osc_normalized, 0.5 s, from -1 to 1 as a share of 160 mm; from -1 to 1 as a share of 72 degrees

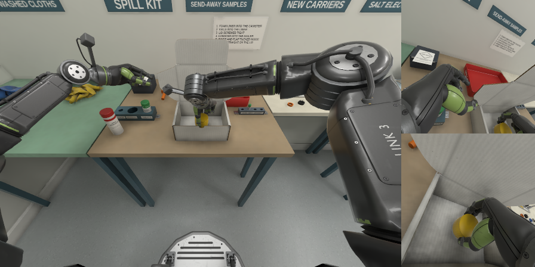R 562 -2 873, 0 0 -100, 96 -28 0, 50, tips 13 12 125, 24 76 125, 5 77 125, -10 43 56, -22 41 51. L 634 205 1012, 13 -87 -47, -99 -15 0, 24, tips 15 -20 125, 15 -74 125, 6 -43 74, -10 -41 66, -22 -39 60. Base. Head 0 46. Camera 104 2 1259, 69 0 -72, 0 -100 0

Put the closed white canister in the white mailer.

[0.000, 0.000, 0.000, 0.000, 0.000, 0.000, -0.61, 0.000, -0.080, -0.003, 0.001, 0.094, 0.001, 0.007, 0.095, 0.002, 0.002, 0.003, 0.027, 0.003, -0.014, 0.033, 0.000, 0.000, 0.000, 0.000, 0.000, 0.000, 0.49, 0.000, 0.000, 0.000, 0.000, 0.000, 0.000, 0.000, 0.000, 0.000, 0.000, 0.000, 0.000, 0.000, 0.000, 0.000, 0.000, 0.000, 0.000, 0.000, 0.000]
